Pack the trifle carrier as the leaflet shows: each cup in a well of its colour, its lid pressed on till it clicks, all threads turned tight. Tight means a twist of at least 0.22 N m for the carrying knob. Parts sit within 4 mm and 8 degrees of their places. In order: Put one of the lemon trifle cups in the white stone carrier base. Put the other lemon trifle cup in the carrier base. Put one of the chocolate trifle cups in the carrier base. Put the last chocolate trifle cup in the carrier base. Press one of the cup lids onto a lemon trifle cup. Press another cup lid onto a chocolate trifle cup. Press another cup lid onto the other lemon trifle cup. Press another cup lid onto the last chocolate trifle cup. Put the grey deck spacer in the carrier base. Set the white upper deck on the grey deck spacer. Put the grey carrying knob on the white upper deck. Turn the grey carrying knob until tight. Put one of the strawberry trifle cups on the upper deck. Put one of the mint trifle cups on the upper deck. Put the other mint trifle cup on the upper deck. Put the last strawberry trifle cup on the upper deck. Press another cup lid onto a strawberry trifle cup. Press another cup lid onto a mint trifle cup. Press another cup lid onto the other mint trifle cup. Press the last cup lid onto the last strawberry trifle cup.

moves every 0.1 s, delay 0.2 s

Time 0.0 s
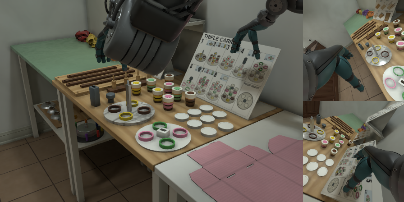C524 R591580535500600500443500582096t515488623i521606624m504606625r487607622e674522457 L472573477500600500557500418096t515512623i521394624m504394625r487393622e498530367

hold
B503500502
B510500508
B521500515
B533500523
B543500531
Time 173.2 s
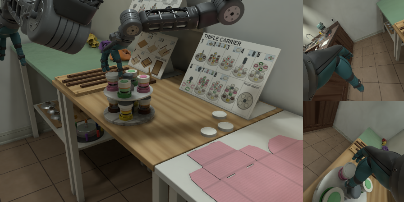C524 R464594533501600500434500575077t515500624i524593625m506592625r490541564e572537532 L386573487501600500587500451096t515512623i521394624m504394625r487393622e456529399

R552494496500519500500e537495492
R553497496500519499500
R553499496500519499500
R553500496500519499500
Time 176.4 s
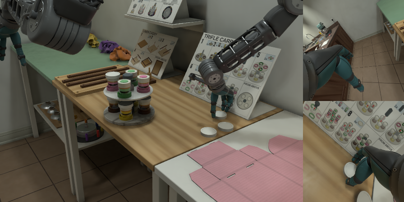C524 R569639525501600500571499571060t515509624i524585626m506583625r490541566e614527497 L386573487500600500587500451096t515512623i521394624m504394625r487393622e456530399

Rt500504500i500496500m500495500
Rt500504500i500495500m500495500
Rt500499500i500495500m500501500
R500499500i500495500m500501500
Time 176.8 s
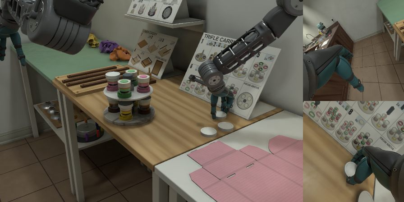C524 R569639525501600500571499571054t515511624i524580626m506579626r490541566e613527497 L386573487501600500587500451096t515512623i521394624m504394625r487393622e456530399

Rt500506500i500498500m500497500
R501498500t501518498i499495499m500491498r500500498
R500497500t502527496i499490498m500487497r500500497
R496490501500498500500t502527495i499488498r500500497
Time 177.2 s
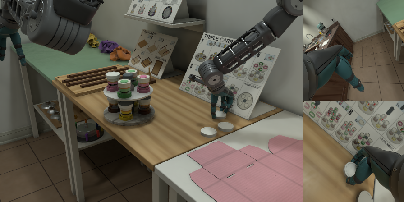C524 R569638525501600500571499571051t515512624i524579625m506579625r490541565e614527497 L386573487501600500587500451096t515512623i521394624m504394625r487393622e456530399

R491481502500495500500t501528495i498486498m499486497r500500497e508493507
R483469504500490500500t501527495i498486498r500500497e512490512
R477462506500487500500r500500497e512490514
R472458507500485501500r500500497e511490515
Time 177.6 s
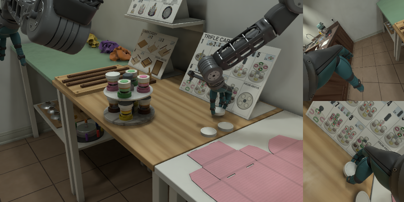C524 R565631525501600500566499575050t515513624i524578625m505578625r490541561e617524499 L386573487501600500587500451096t515512623i521394624m504394625r487393622e456530399

R471456507500484500500e509491517
R469455507500483500500m501486496r500501497e506492519
R469456507500483500500e504494520
R468456507500484500500e502496521
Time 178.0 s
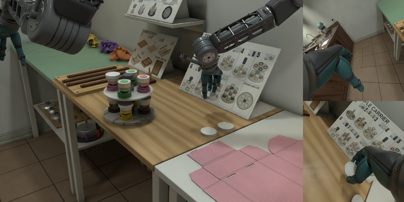C524 R554613528501600500547499588050t515513624i524578625m506578625r490541558e620520506 L386573487501600500587500451096t515512623i521394624m504394625r487393622e456530399

R467457508500484500500r500501499e498498522
R465459509500484500500e495500522
R463462509500484500500e490504522
R459466509500484500500e485509521
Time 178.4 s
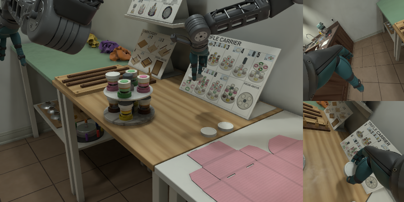C524 R538594532501600500523499597050t515513624i524578625m506578625r490542556e620519515 L386573487500600500587500451096t515512623i521394624m504394625r487393622e456529399

R456471511500483500500e479513521
R452481512500483500500e473516519
R449490513500484500500e468518518
R447497512500484501500e465518516
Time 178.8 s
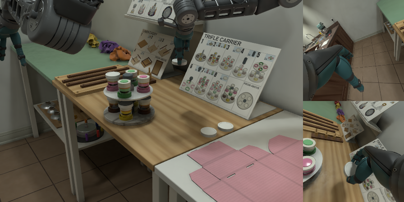C524 R523584536501600501503499600050t515513624i524578625m506578625r490543556e612524523 L386573487500600500587500451096t515512623i521394624m504394625r487393622e456530399

R447499513500484501500e464516516
R447500512499484500500e463514515
R447500513499484500500e463511515
R450500512500484501500e465509514
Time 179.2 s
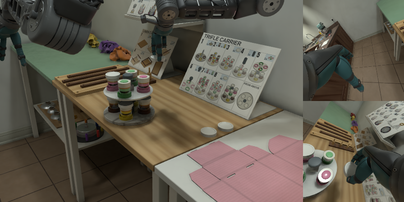C524 R501583541501600500480500598050t515513624i524578625m506578625r490543556e596531529 L386573487500600500587500451096t515512623i521394624m504394625r487393622e456530399

R455500511500485501500e468506513
R464500509500489501500
R474500507500493500500
R487504503500496500500
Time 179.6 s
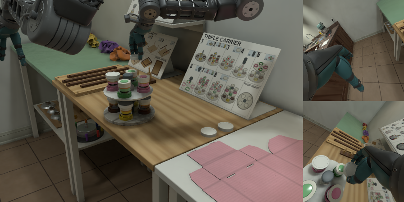C524 R482583545501600500461500592050t515513624i524578625m506578625r490543556e583534534 L386573487500600500587500451096t515512623i521394624m504394625r487393622e456530399

R495507501
R500508500t503528494r500501500
R500506500
R500503500
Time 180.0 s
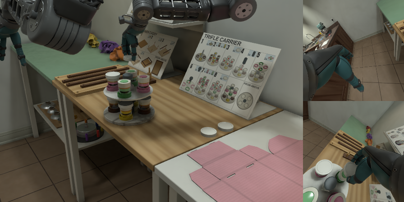C524 R479585546501600500458500591050t515513624i524578625m506578625r490543556e581535535 L386573487501600500587500451096t515512623i521394624m504394625r487393622e456530399

hold
hold
R501509500
R501518500
R501523499
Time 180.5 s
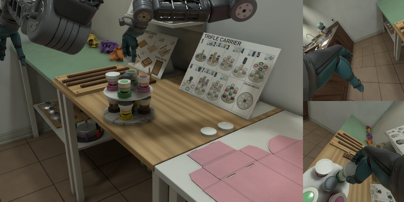C524 R479587547501600500458500591050t516513624i524578625m506578625r490543556e581535534 L386573487501600500587500451096t515512623i521394624m504394625r487393622e456530399

R500521500
R500517500
R500513500t501527495
R500509500
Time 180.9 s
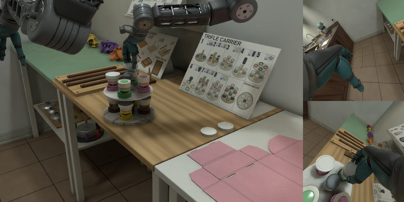C524 R479596546501600500458500591050t516513624i524578625m506578625r490543556e580536532 L386573487501600500587500451096t515512623i521394624m504394625r487393622e456530399

R501507501
R501506500
R501506500
R502507499
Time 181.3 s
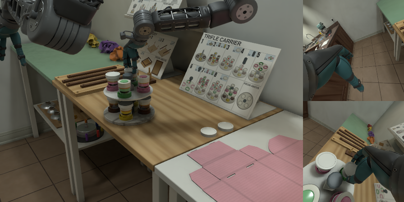C524 R479598547501600500458500591050t516513624i524578625m506578625r490543556e580536532 L386573487501600500587500451096t515512623i521394624m504394625r487393622e456530399

R502508499
hold
hold
hold
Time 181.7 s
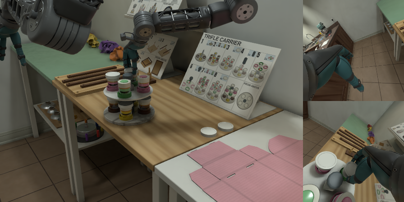C524 R479599547500600501458500591049t516513624i524578625m506577625r490543556e580536531 L386573488500600500587500451096t515512623i521394624m504394625r487393622e456530399

hold
R502505499t500514498i499494499m500494499e500499503
R502503499t501500500i500499500m500499500
R501502499t500498500i500502500m500502500
R501501499t500496500i500504500m500504500
R500499500t499491500i500510500m500511500r500499502
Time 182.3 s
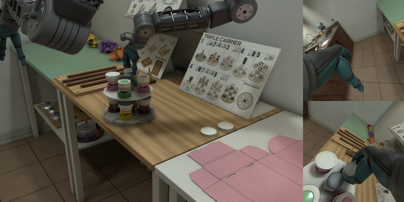C524 R479599547500600501458500591052t516511624i524579625m506578625r490543556e580536532 L386573488501600500587500451096t515512623i521394624m504394625r487393622e456530399

R500496500t499489500i500514500m500514500r500498506
R502488499500502500500t499493500i500509500m500510500r500497507
R506481497500505500500t500498500m500504500r500498506
R519478491500510500500r500499504
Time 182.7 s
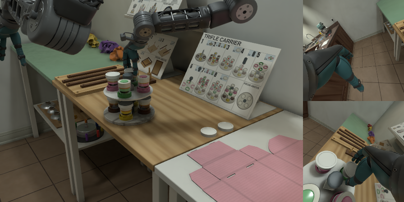C524 R480598546501600500459500591077t515500624i524592625m506592625r490541561e580536532 L386573487501600500587500451096t515512623i521394624m504394625r487393622e456530399

R532481485500513500500t500501500
R543488479500515500500e528496486
R546495478500516500500r500500501e530495484
R547503477500517500500e529495480
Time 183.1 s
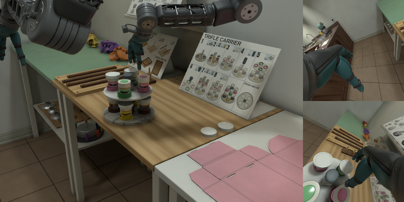C524 R491590541500600500474500597076t515501624i524592625m506593625r490540565e588535528 L386573487501600500587499451096t515512623i521394624m504394625r487393622e456530399

R546511477500517499500e527495477
R542521479500517499500e522496476
R537530482500516500500
R532538484500516500500
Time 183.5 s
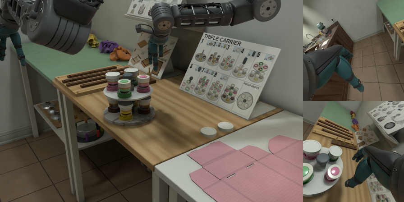C524 R507592533501600500495500600076t515501624i524592625m506593625r490540566e600533519 L386573487501600500587499451096t515512623i521394624m504394625r487393622e456529399

R528543486500517500500
R523546489500517500500
R520547490500516499500e492507480
R517546491500515499500e488508483
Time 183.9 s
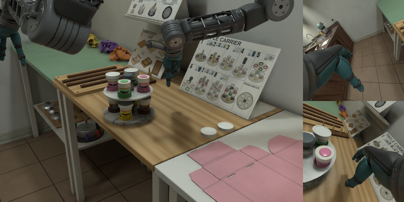C524 R521611526500600500521500598076t515501624i524592625m506593625r490540566e602534509 L386573487501600500587499451096t515512623i521394624m504394625r487393622e456530399

R515542493500514500500e487507484
R512532494500511500500e490505487
R509522496500507500500
R504511498
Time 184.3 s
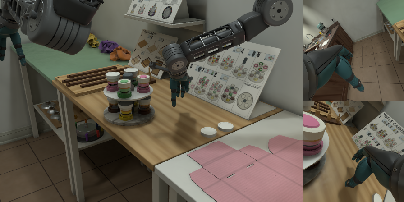C524 R527626523501600500538499592076t515501624i524592625m506593625r490540566e598536502 L386573487500600500587500451096t515512623i521394624m504394625r487393622e456530399

R502504500500501500500
hold
hold
B496502500
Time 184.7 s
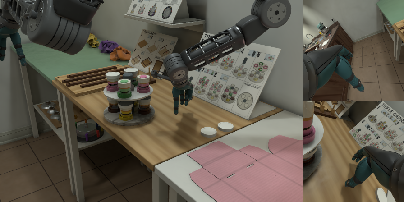C524 R529631522501600500542499591076t515501624i524592625m506593625r490540566e597537501 L386573487501600500587500451096t515512623i521394624m504394625r487393622e456530399

B486506500
B472513500
B458520500
B449524500
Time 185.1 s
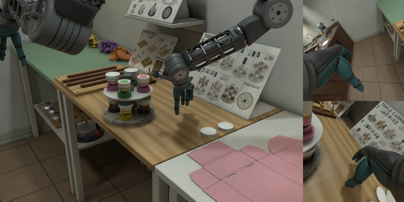C524 R532630518501600500542499591076t515501624i524592625m506593625r490540566e600537497 L389573483501600500587500451096t515512623i521394624m504394625r487393622e459530394

B445525500
R500500500 B448524499
B455521499
B466516500
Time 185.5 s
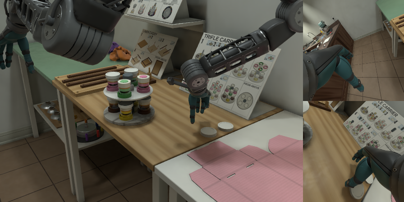C524 R548631496501600500542499591076t515501624i524592625m506593625r490540566e614537478 L405573462501600500587499451096t515512623i521394624m504394625r487393622e473530375

B481509500
hold
hold
hold
